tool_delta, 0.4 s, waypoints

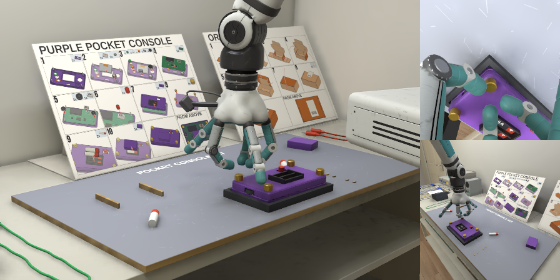R 60 354 1182, 0 100 0, 83 0 56, 23, tips 0 -20 132, 113 -37 129, 12 16 133, -11 16 132, -113 -37 129. Base. Camera 424, 1 25 97, 100 -2 0

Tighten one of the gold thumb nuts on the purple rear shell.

R500500509500500465500t500500500i499500501m500499501r500501500l500500500 B500500500
